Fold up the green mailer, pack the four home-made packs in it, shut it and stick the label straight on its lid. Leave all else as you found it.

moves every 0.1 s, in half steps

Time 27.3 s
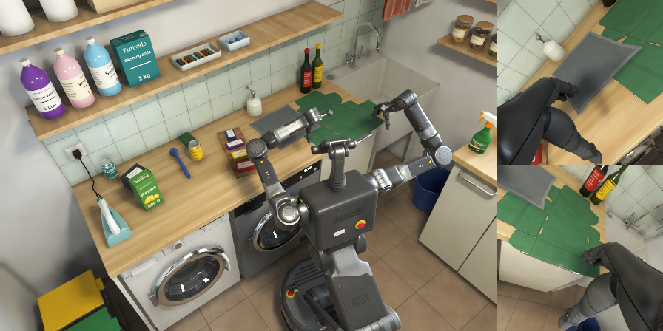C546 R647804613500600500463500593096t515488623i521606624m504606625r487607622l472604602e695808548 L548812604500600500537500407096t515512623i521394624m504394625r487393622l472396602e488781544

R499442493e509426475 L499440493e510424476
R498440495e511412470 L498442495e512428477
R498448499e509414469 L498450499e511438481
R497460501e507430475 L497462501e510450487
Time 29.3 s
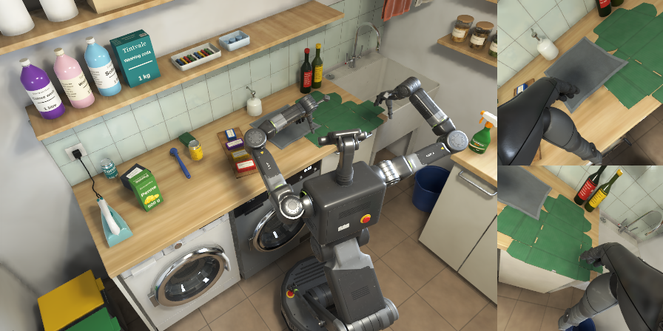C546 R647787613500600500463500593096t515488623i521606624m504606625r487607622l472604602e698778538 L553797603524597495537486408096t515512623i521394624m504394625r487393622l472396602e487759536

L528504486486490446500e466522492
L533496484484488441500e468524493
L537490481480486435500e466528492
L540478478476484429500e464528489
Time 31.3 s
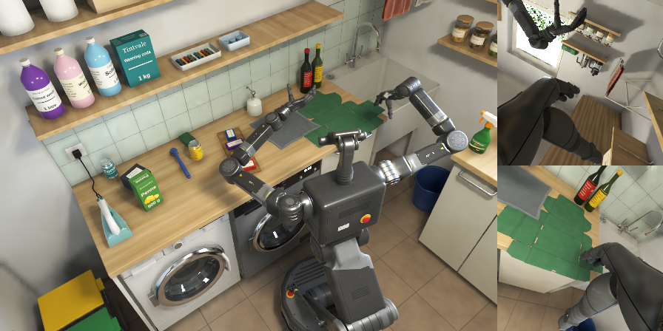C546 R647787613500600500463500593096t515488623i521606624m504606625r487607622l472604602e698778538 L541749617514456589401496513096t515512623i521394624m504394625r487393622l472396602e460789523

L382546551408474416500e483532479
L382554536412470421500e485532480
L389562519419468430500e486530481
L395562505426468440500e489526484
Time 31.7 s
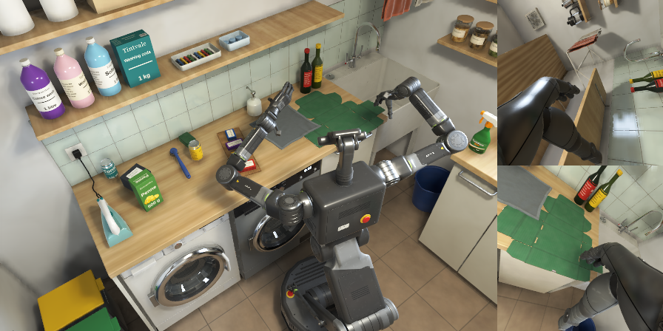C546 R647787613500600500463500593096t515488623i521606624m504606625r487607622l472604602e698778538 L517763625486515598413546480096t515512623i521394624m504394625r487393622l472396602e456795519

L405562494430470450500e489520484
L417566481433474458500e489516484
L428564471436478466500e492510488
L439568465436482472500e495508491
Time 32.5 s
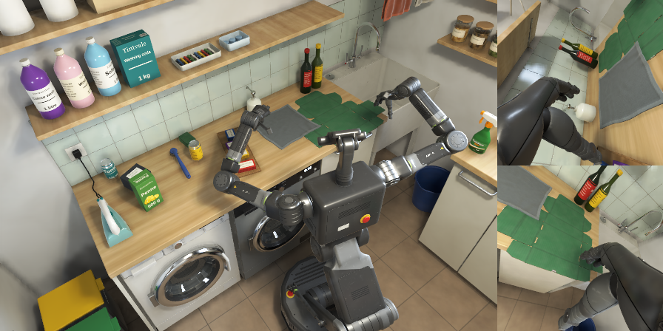C546 R647787613500600500463500593096t515488623i521606624m504606625r487607622l472604602e698778538 L495793610488589544437527427096t515512623i521394624m504394625r487393622l472396602e454798515

L497548446448520495500e508494512
L501536448454524495500
L504526451462526497500
L504518456468526497500
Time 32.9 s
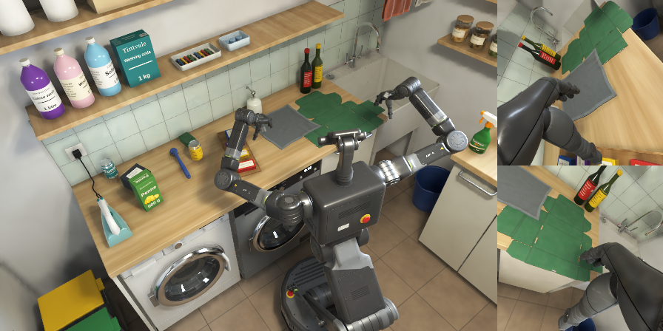C546 R647787613500600500463500593096t515488623i521606624m504606625r487607622l472604602e698778538 L496800600494598519428509432096t515512623i521394624m504394625r487393622l472396602e455798517

L503512462473524497500
L505506469480522496500
L503504473485518495500e502490505
L501502477488514497500
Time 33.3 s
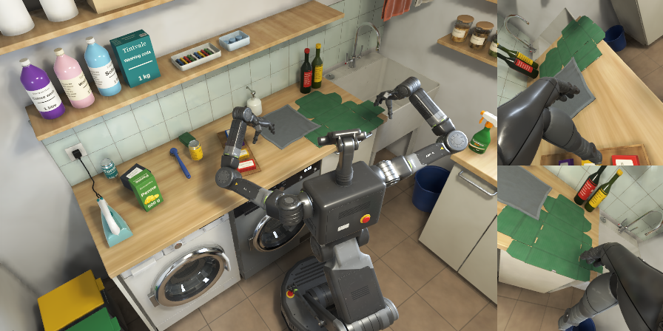C546 R647787613500600500463500593096t515488623i521606624m504606625r487607622l472604602e698778538 L497802593499600505418502443096t515512623i521394624m504394625r487393622l472396602e456796519

L499500482490510498500
L500498489494508498500
hold
hold
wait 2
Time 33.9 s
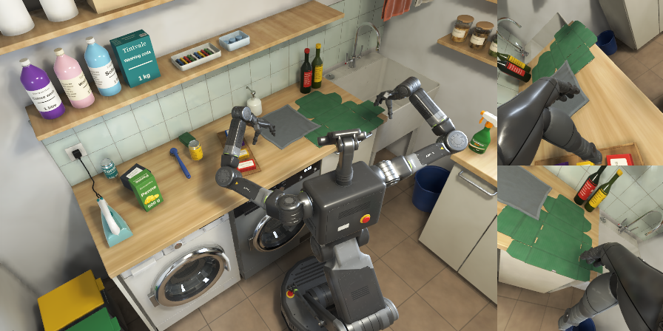C546 R647787613500600500463500593096t515488623i521606624m504606625r487607622l472604602e698778538 L497803591500600500415500448096t515512623i521394624m504394625r487393622l472396602e456796519

hold
L497496497
hold
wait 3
R500500500
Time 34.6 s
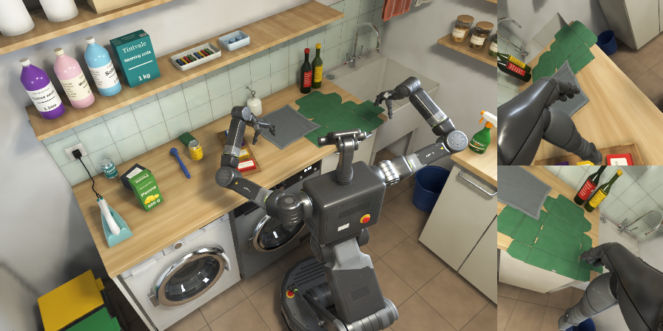C546 R647787613500600500463500593096t515488623i521606624m504606625r487607622l472604602e698778538 L497802591500600500415500448096t515512623i521394624m504394625r487393622l472396602e456795519

R501506503497496501500
R502518505496492505500
R500532509494488508500
R495544515493482510500
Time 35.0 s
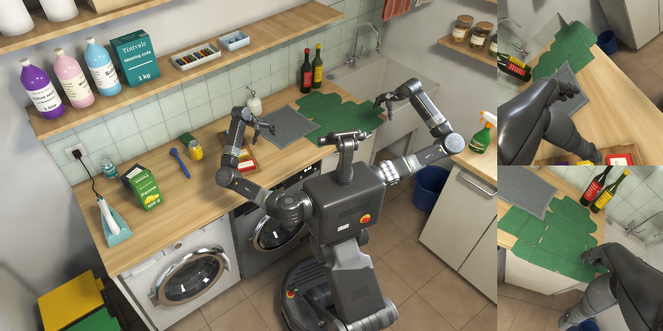C546 R647792615496600497457501590096t515488623i521606624m504606625r487607622l472604602e698784541 L497802591500600500415500448096t515512623i521394624m504394625r487393622l472396602e456795519

R484554521491476511500e489556530
R468562523490468513500e477564542
R447566527492460514500e465574557
R426570529494454513500e452576566
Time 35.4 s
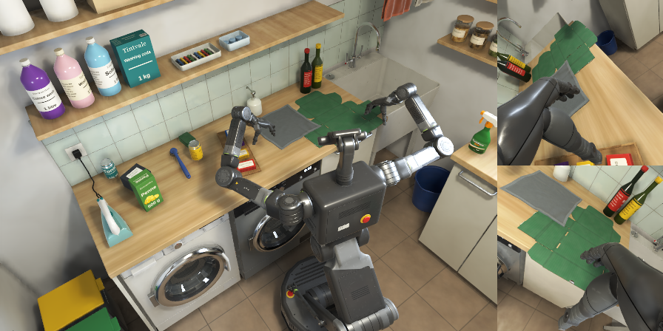C546 R640805620489599488437502578096t515488623i521606624m504606625r487607622l472604602e694797549 L497803591500600500415500448096t515512623i521394624m504394625r487393622l472396602e456795519

R404564530497448512500e438568573
R381554527500442511500e423556582
R365540520505438509500e411542584
R351530512508434506500e401530583
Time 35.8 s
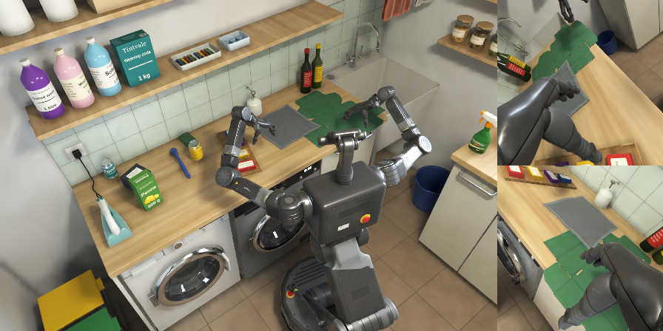C546 R616816625488598484411496546096t515488623i521606624m504606625r487607622l472604602e679809565 L497803591500600500415500448096t515512623i521394624m504394625r487393622l472396602e456795519

R346516503512434503500e396512579
R349504496515436500500e395496572
R360494487516440498500e397484562 L500498496
R373486482517444496500e404476550
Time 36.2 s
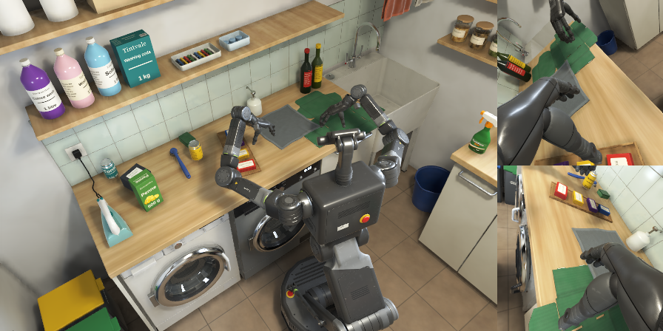C546 R586817625495599489400495502096t515488623i521606624m504606625r487607622l472604602e658809580 L497802591500600500415500448096t515512623i521394624m504394625r487393622l472396602e456795519

R388482477517450496500e413472541
R409484478517460496500e426476529
R430486481514468497500e440476522
R452488486510478498500e460480513
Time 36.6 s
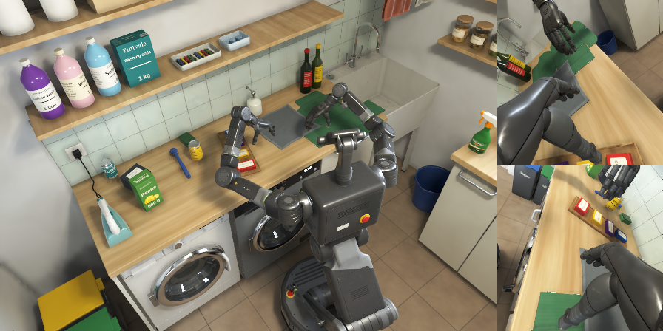C546 R569814622500600499403499475096t515488623i521606624m504606625r487607622l472604602e643803586 L497802591500600500415500448096t515512623i521394624m504394625r487393622l472396602e456795519

R474492491505488498500
hold
hold
R501498498
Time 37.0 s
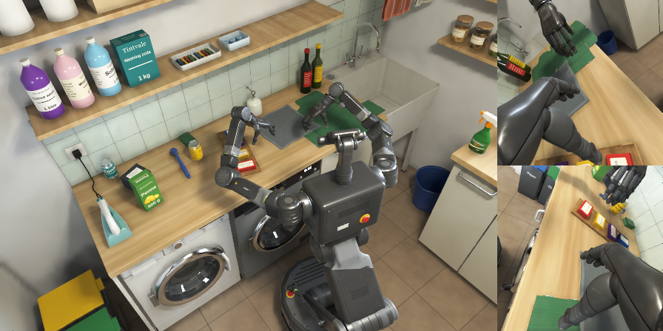C546 R567814621500600500404500472096t515488623i521606624m504606625r487607622l472604602e640802587 L497802591500600500415500448096t515512623i521394624m504394625r487393622l472396602e456795519

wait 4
R502496496
hold
R502496496
hold
hold
hold
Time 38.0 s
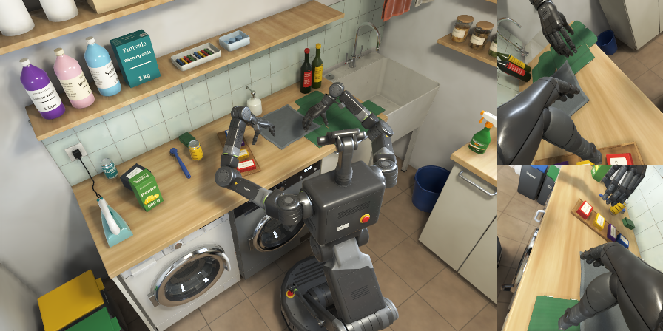C546 R567814621500600500404500472096t515488623i521606624m504606625r487607622l472604602e640802587 L497802591500600500415500448096t515512623i521394624m504394625r487393622l472396602e456795519

B500495501
B501488503
B502479506
B503471508
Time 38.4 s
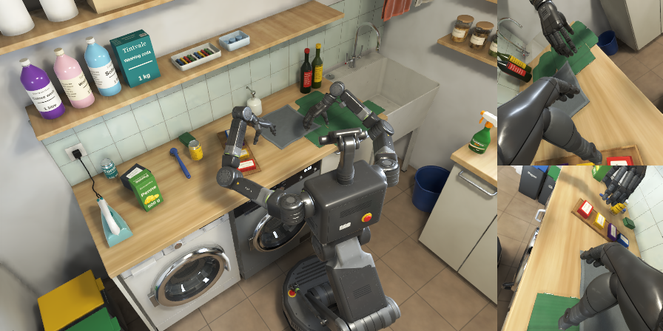C546 R569813623501600500404501471096t515488623i521606624m504606625r487607622l472604602e643802590 L499803592501600500415500447096t515512623i521394624m504394625r487393622l472396602e460795520

B504464510
R504498500 B505457512
B505451514
B506446515
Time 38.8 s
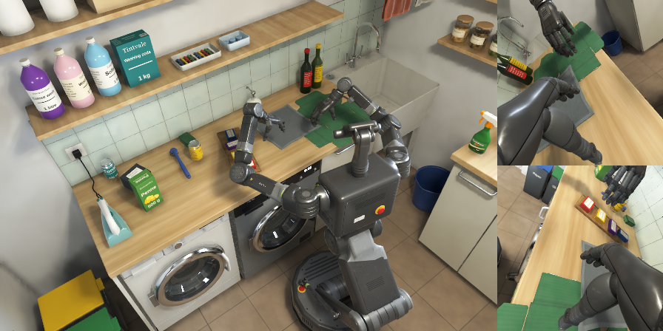C546 R579814630500600500405500468096t515488623i521606624m504606625r487607622l472604602e655802601 L510802597500600500417500445096t515512623i521394624m504394625r487393622l472396602e474795524

B506441516
B507437517
B507436518
B507433519
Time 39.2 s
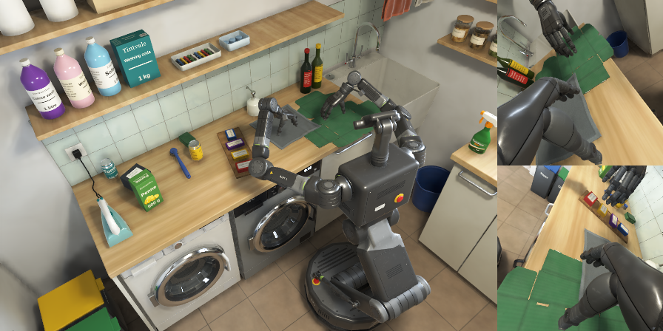C546 R596814644500600500407500463096t515488623i521606624m504606625r487607622l472604602e672802617 L529802607500600500420500440096t515512623i521394624m504394625r487393622l472396602e496795532

B507433519
B507434518
B507436517
B506439517
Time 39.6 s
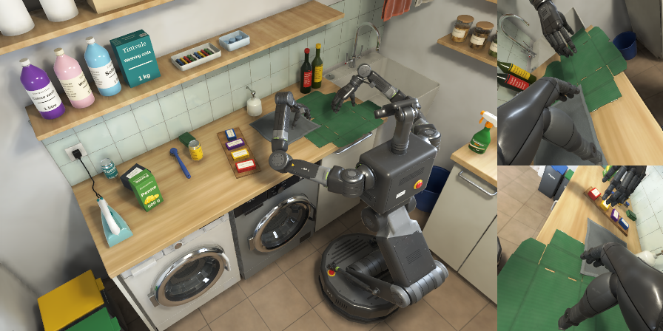C546 R613814659500600500409500458096t515488623i521606624m504606625r487607622l472604602e690802636 L548802618500600500423500436096t515512623i521394624m504394625r487393622l472396602e518795541

B506443516
B506447515
B505452513
B504458512
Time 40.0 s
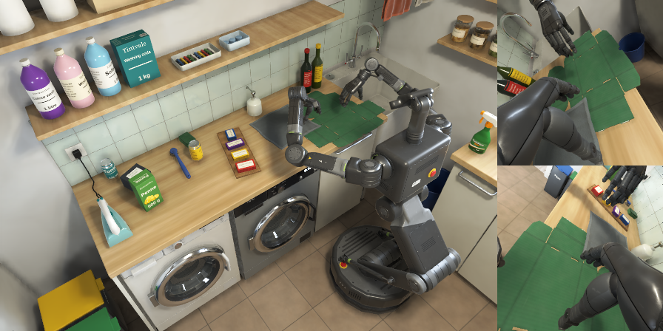C546 R625814672500600500411500454096t515488623i521606624m504606625r487607622l472604602e703802653 L563802628500600500426500432096t515512623i521394624m504394625r487393622l472396602e536795549

B504466509
B503473507
B502481505
B501489504
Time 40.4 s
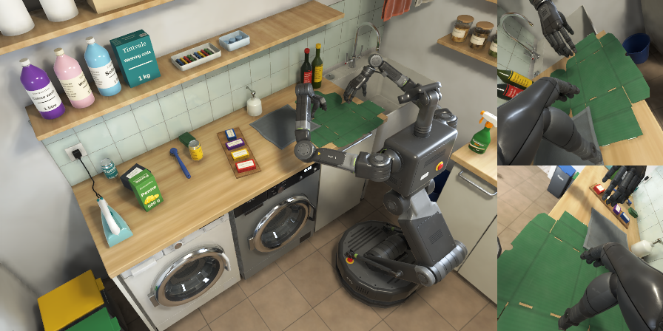C546 R632814679500600500412500452096t515488623i521606624m504606625r487607622l472604602e710802661 L570802634500600500428500431096t515512623i521394624m504394625r487393622l472396602e546795554

hold
hold
hold
hold
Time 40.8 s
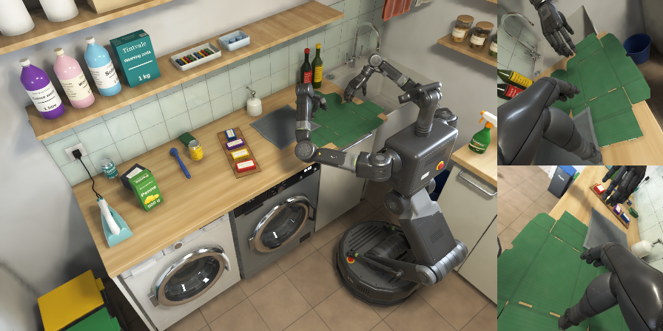C546 R632814679500600500413500451096t515488623i521606624m504606625r487607622l472604602e711802662 L570802633500600500428500430096t515512623i521394624m504394625r487393622l472396602e546795554

hold
hold
hold
hold
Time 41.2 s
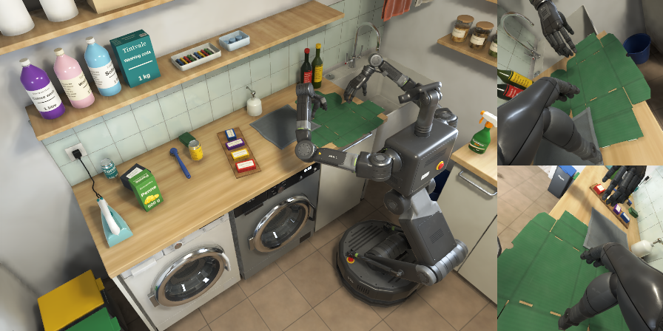C546 R632814679500600500413500451096t515488623i521606624m504606625r487607622l472604602e711802662 L570802634500600500428500430096t515512623i521394624m504394625r487393622l472396602e546795555

hold
hold
Li501500500m501500500r500516501l500505502
Li502500500r500544493l502529507
Li502500500m502500500r502562465l506557491
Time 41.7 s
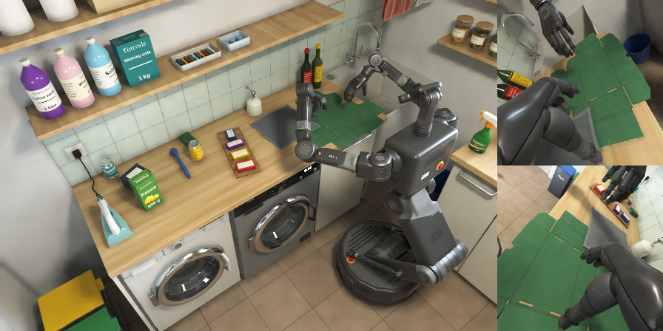C546 R632814679500600500413500451096t515488623i521606624m504606625r487607622l472604602e711802662 L570802634500600500428500430096t515512623i523395624m505394625r487427619l473416608e546795555

Lr503547448l507557463
Lr502518458l504531455
Lr501503482l501507468
Ll500500490
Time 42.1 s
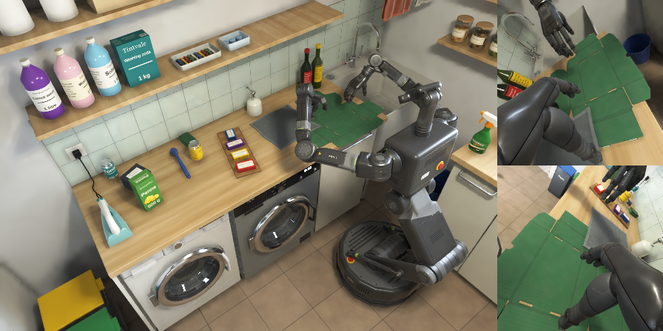C546 R632814679500600500413500451096t515488623i521606624m504606625r487607622l472604602e711802662 L570802634500600500428500430096t515512623i523394624m506394625r490460570l478461563e546795555

R501500498 L500500500t500499500i500505501m500502500r500500496l501500495
R504512506500496500500 L496512520502504501500t500493501i500510501m500507500
R506530516500490500500 L488528547504508502500t500489501i501514501m500512500
R506544520500488500500 L482540566506512502500t500485501i501512500m500512500
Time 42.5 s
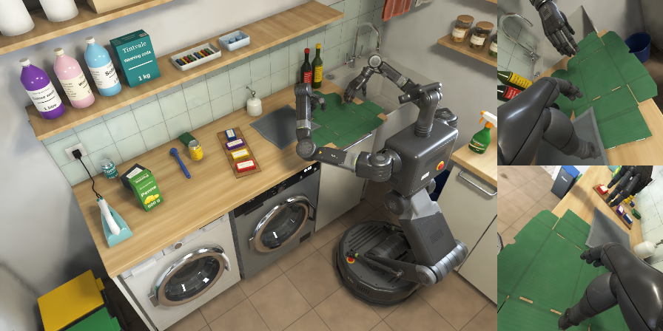C546 R633818681500600500415500448096t515488623i521606624m504606625r487607622l472604602e710803662 L569806640500600501426501433083t515503624i524407626m506403625r490460567l479461559e548796558

R505548519500488500500 L480542572506512502500t500487500i500511500m500512500
R500546509500492500500 L482542571506512501500t500488500i500511500m500512500
R493544497500494500500 L483542569508512501500t500493500i500505500m500512500
R485546489 L486544563507512503500t500494500i500504500m500505500
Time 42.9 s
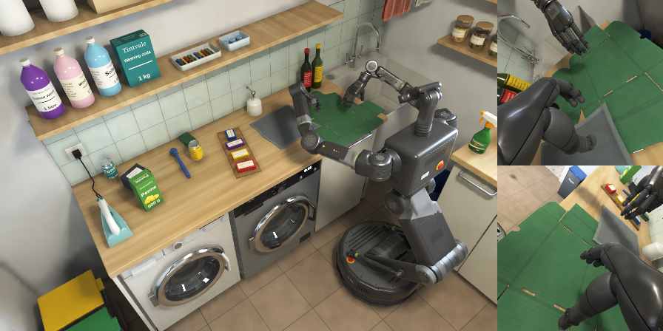C546 R632828683500600500418500443096t515488623i521606624m504606625r487607622l472604602e710807661 L565815655500600505420503440056t515490624i524418626m506418625r490460567l479461559e555796569

R482544486 L491548555506510502500t500496500i500502500m500504500
R481546483 L502558545504506502500t500494500i500504500r500500499
R479546482 L514568534t499500500i500501500m500501500
R479546482 L523574523t500495500i500503500m500503500
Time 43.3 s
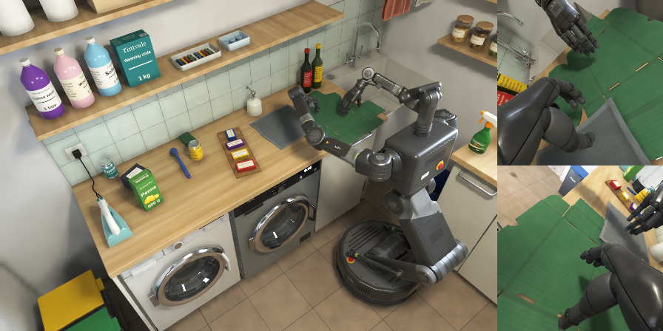C546 R628837680500600500418500443096t515488623i521606624m504606625r487607622l472604602e708812660 L566828664499600507418503443050t515486624i524421626m506420625r490460566l479461559e563797577

R479544482 L525576517502500501500t500501500i500499500m500501500
R488530488 L518552510i500499500
R494512493 L509522504t500502500m500499500
hold
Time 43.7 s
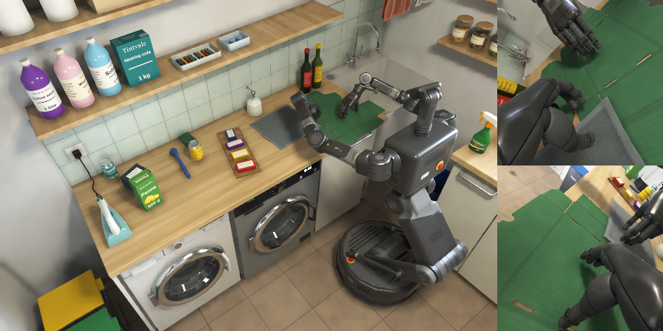C546 R626843679500600500418500443096t515488623i521606624m504606625r487607622l472604602e707815659 L569837666499600508418503443050t515486624i524421626m506421625r490460566l479461559e565803578

L502496496
hold
hold
R499510497 L499522497
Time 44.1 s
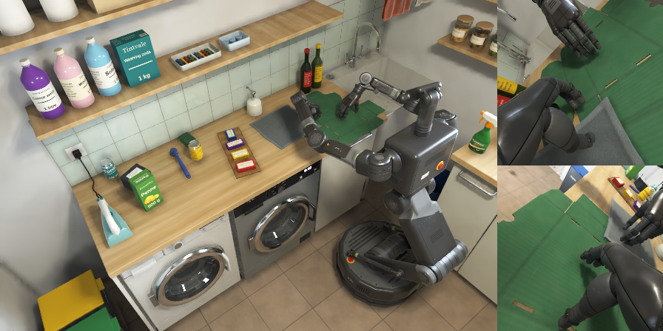C546 R626843678500600500418500443096t515488623i521606624m504606625r487607622l472604602e707815659 L569837666499600508418503443050t515486624i524421626m506421625r490460566l479461559e565803578

R499522497 L499542497
R499530497 L502548496
R501526498 L502532496
R502520496 L502516496
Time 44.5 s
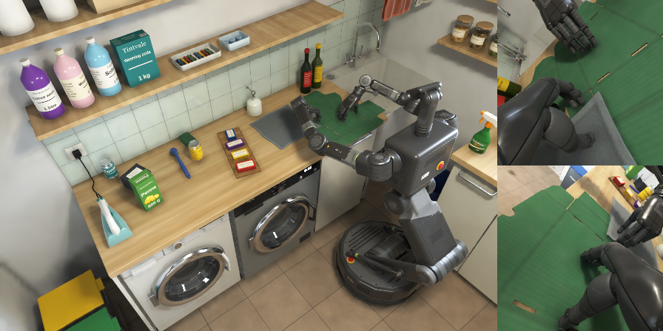C546 R626847678498600499418498443096t515488623i521606624m504606624r487607622l472604602e708817658 L569846666499600508418503443050t515486624i524421626m506421625r490460566l479461559e566807578

hold
R501518498
hold
Rm500501502 Lt501500500
R501516498502500494500m499501502 Lt501495500i500505500m500505500
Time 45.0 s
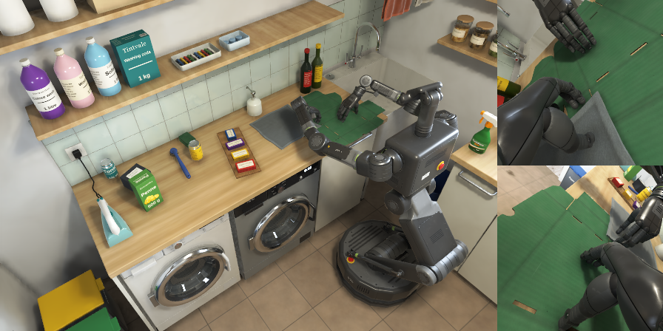C546 R626847678498600499418498443096t515487623i521606624m505606625r487607622l472604602e708818658 L569846666499600508418503443050t514486624i524421626m506421625r490460566l479461559e566807578

Rt501501500 L498502499
R502518496 L498504499i500506500m500505500
Lt500495500i500506500m500505500
Li500506500m500505500
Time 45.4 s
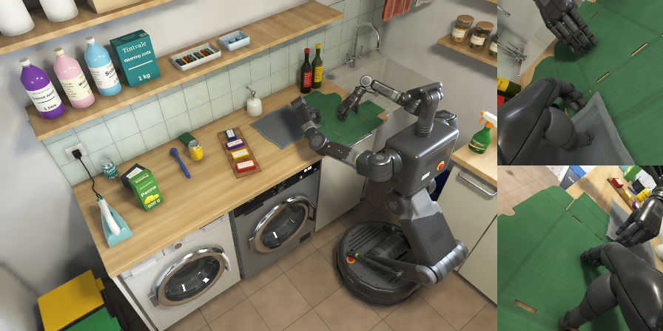C546 R626847678497600500418497443096t515487623i521606624m504606625r487607622l472604602e708818658 L569846666499600508418504443040t515482624i524425626m506428625r490460566l479461559e567807578

Lt500496500i500507500m500505500
Lt501495500i500507500m500505500
Lt501495500i499508499m500505500
Lt500495500i499509499m500505500
